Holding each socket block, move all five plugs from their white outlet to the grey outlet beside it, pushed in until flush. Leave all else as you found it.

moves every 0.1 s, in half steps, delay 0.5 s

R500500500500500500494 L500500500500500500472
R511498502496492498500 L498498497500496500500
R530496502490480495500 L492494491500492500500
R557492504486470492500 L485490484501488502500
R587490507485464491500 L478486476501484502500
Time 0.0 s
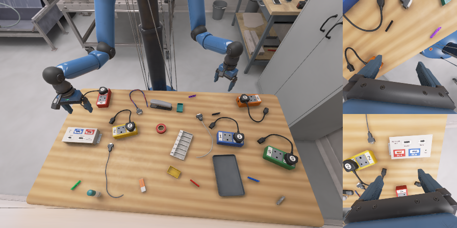C558 R374667359499600491400498494094e404631436 L571675407499600494435504576094e537635480

R603488506484464489500 L474484469500484500500
R606488507484466489500 L473484468500484500500
R606490507485468488500 L473484468501486502500
R606490507487472487500 L474482467501486502500
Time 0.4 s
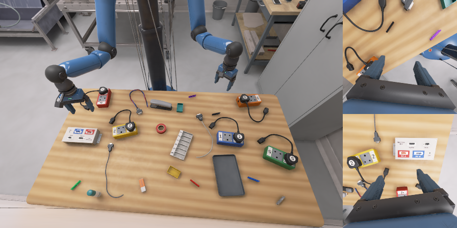C558 R381666360504599484402501480088e406633440 L569674404499600495431503572066e537634478

R606488507488472489500 L473484468501486502500
R604488508486472490500 L473484468498488501500
R606488507487474487500 L473484468498488501500
R606488507487476487500 L473484468500488500500
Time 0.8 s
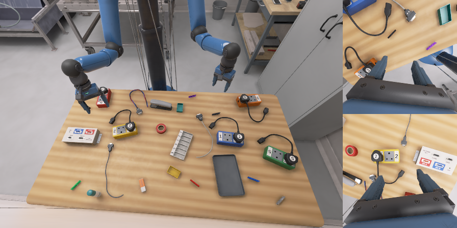C558 R404664361517595475411504455088e413637448 L563670397500600495423503564066e536632473

R606490507488476489500 L474484469500488500500
R606490507490476488500 L474484469501488502500
R606488507489476486500 L475486468501488502500
R606488507489476486500 L473486468500488500500
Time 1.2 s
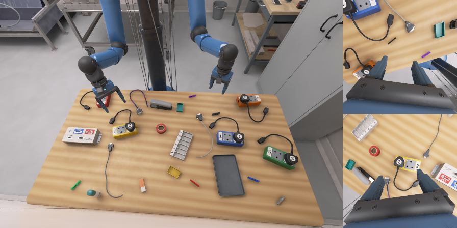C558 R428661362530591471423505437088e418639453 L557667390499600495417502555066e535629467

R604490508490478488500 L474486469500488500500
R604490508490478488500 L474486469500488500500
R606490507490478485500 L474486469498488501500
R606490507490478485500 L475486471499488503500
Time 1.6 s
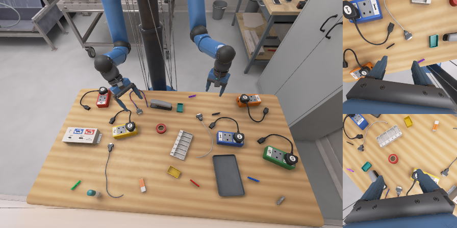C558 R452659364544585470436505423088e422639456 L551663383499600496412501547066e534626460

R606490507490478485500 L475488471501486502500
R608492505490480485500 L476488470500486500500
R606494504490480485500 L477492472500488500500
R605494505491478482500 L477492472500486500500
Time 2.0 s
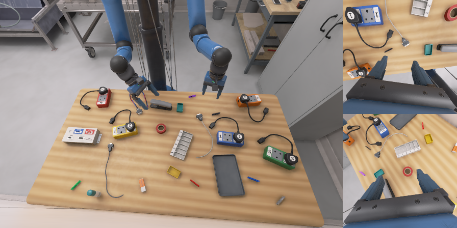C558 R475657365557578472451504413088e425639455 L545660376499600496408501538066e532622455

R592496503492480484500 L481494477500486500500
R571498500494484487500 L486500485500490500500
R547502499495488489500 L492502491500494500500
R526502500496494493500 L496502498500496500500
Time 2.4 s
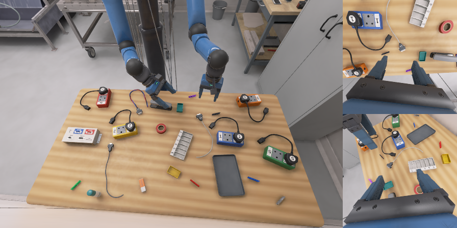C558 R499655367569569477466502406088e430638451 L539658369499600496404500529066e530617449

R512500500498498497500
R504500500
hold
L500500500500498500500
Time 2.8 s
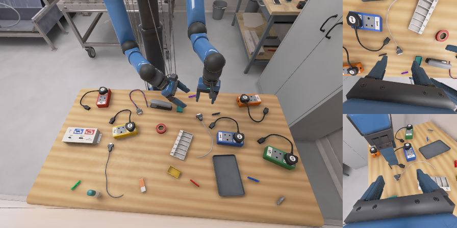C558 R516655367578560484479501402088e435636447 L536658365500600497402500521066e529614445

hold
hold
hold
R500498500 B501504505
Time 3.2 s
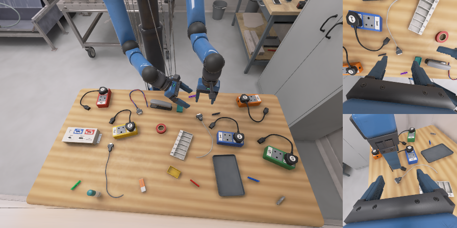C558 R517656367579559484480500402088e435636447 L536658365500600497402500520066e529614446

B503515519
B506529536
L514502503499500503500 B508541550
B509548559
B509550562
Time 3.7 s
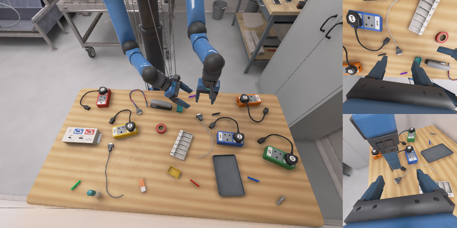C558 R517656367579559484480500402088e436636447 L536658365500600497402500519066e530614446

B508547558
B506539548
B504526533
B502511516
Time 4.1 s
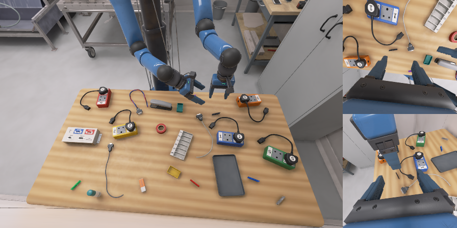C558 R548655376581558494493500400088e463635446 L567658377501600497400501507066e555614459

hold
hold
hold
R506502501500498500500
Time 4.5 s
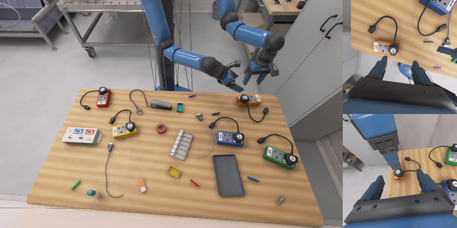C558 R592656397580560507509500400088e490635449 L610659400499600496400499490066e580614476

R509500506
hold
hold
hold
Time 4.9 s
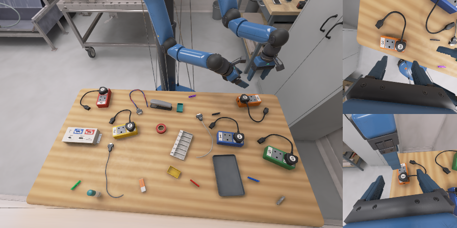C558 R592655398581559509510500401088e491635449 L610658402501600497401500489066e580614476

hold
hold
R501506502 L503506501
R504518502e500518500 L504518502e500518500
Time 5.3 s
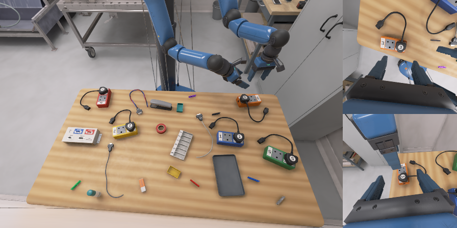C558 R594656399580559509511500401088e491635449 L612658403500600496401500489066e580614477

R502532503e502536499 L502532503e500536500
R500542500e500544500 L498544501e500544500
R499550498e498542501 L499550498e498542501
R499548498e498540501 L499546498e500540500
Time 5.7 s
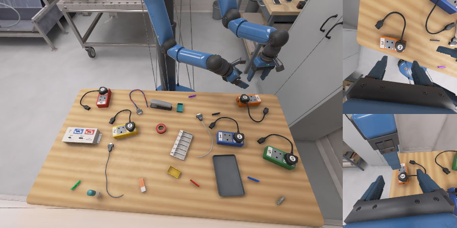C558 R592656398580559509511500401088e491635449 L611658402501600497401500489066e580614476

R498540501e500540500 L500540500e500540500
R498538501e500540500 L498538501e500540500
R501538502e500540500 L499538503e500540500
R501536502e500540500 L501538502e500540500
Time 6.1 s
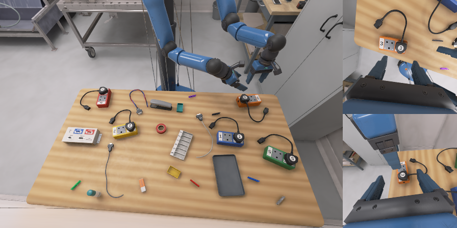C558 R593664398580559509511500401088e491644449 L611667402500600497401500489066e580623477

R500538500e500540500 L500540500e500540500
R499540498e500540500 L500540500e500540500
R499534498e500540500 L500534500e500540500
R500522500e502536499 L500522500e501534497
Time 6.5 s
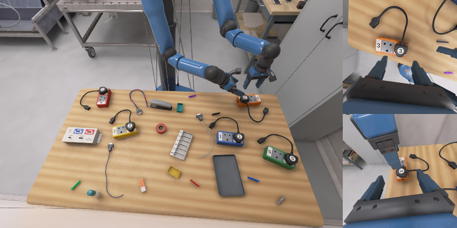C558 R593674398580559509511500401088e491653449 L611676402500600497401500489066e580632477

hold
hold
hold
hold
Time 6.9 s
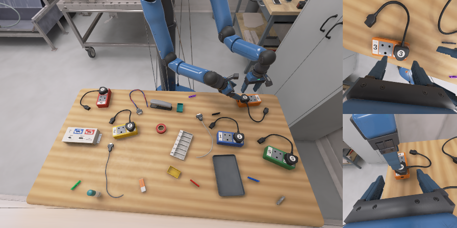C558 R593683398580559509511500401088e491662449 L611685402500600497401500489066e580641477

hold
R506524501 L498508497
R514548503 L497518492
R525560506 L499532491
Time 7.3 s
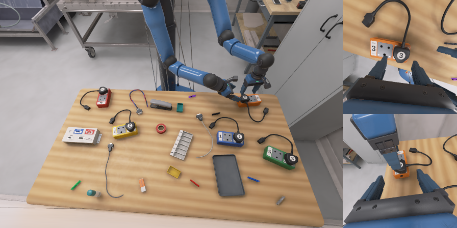C558 R593684398580559509511500401088e491664449 L611687402500600496401500489066e580643476

R536564505 L499542491
R548560505 L500546493
R551552506 L500544493
R539536506 L500532496
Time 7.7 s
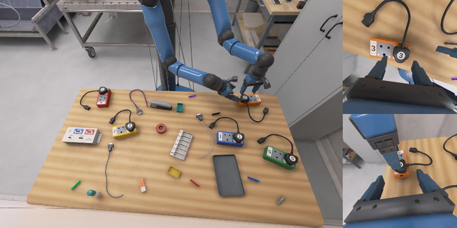C558 R594688398580559509511500401088e491664449 L611688402500600497401500489066e580643476

R521516503 L499518498
R508504502
hold
hold
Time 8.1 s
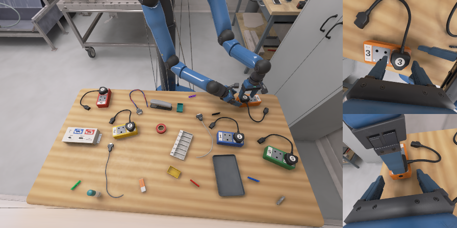C558 R603702399580559509512500401088e497661447 L611698400500600497401500489066e580642475

R500500500500500500460 L500500500500500500460
R500500500500500500460 L500500500500500500460
R500500500500500500460 L500500500500500500460
hold
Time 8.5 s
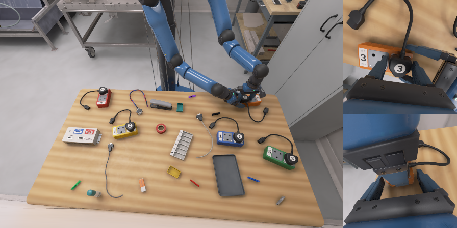C558 R608706400580559509511500401088e500660446 L611701399500600497401500489066e580642475

R498498501500500500460 L498500501500500500460
R500498500500500500460 L500500500500500500490
R500498500500500500490 L500500500500500500490
R500498500500500500490 L500500500500500500490
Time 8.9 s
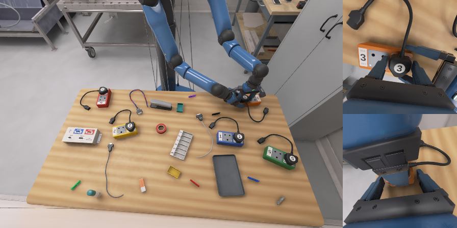C558 R608705400580559509511500401088e500660446 L611701399500600497401500489059e580642475

R498498501500500500490
hold
hold
hold
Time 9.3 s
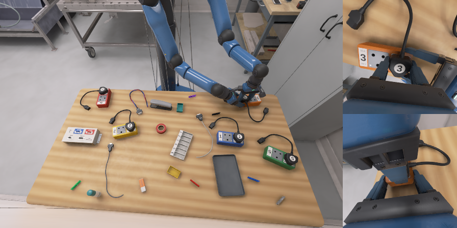C558 R607706400580559509511500401069e500660446 L611701399500600497401500489054e580641475

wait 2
R498508501499500503500 L500498500
R498514501 L500494500
R498518501500500504500 L500486500503500501500
R498522501 L500476500
L500464500
L498456501
R498518501 L498458501
R498512501 L500468500500500500500
R498508501499502503500 L504480500
